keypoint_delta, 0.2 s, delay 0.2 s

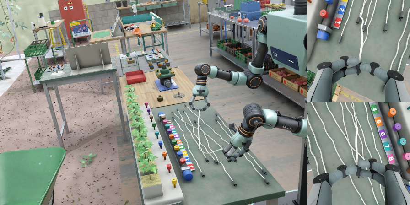R 161 748 1537, -20 93 -32, -98 -17 11, 2, tips 0 -12 128, 12 6 130, -12 9 130. L 239 747 1058, -29 93 24, 89 17 41, 2, tips 0 10 129, 12 -7 130, -12 -11 131. Base. Camera 843, -5 40 92, 99 12 0

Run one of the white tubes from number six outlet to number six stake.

R576480525461464449472465455t500520484i500482488m500482488 L574480541445464537457464535t500479484i500519487m500520488 B500500500
